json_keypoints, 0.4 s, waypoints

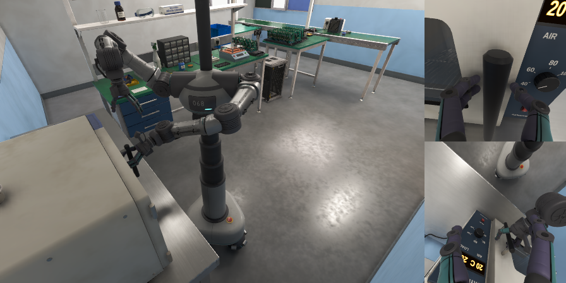R 272 -233 290, 0 0 -100, 0 100 0, 83, tips 0 -50 96, 8 49 97, -8 49 97. L 405 -217 176, 72 -66 -22, -68 -74 1, 38, tips 0 25 96, 8 -24 97, -8 -24 97. Camera 879 166 641, -78 -14 -61, -14 99 -5
{"right": {"points": [271.5, -233.0, 409.8, 271.7, -284.6, 289.9, 271.4, -181.4, 289.8], "thumb": [0.0, -49.9, 96.1], "index": [7.6, 49.0, 96.9], "middle": [-7.6, 49.0, 96.9]}, "left": {"points": [319.1, -137.4, 202.2, 385.8, -238.0, 176.6, 424.7, -195.5, 175.9], "thumb": [0.0, 24.8, 96.4], "index": [7.6, -24.3, 96.7], "middle": [-7.6, -24.1, 96.8]}}

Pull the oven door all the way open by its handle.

{"right": {"points": [271.5, -232.8, 409.8, 271.7, -284.5, 289.8, 271.4, -181.3, 289.8]}, "left": {"points": [317.7, -135.7, 202.0, 389.8, -230.4, 176.3, 417.9, -199.7, 175.8], "thumb": [0.0, 15.5, 96.4], "index": [7.6, -16.3, 96.7], "middle": [-7.6, -16.0, 96.8]}}
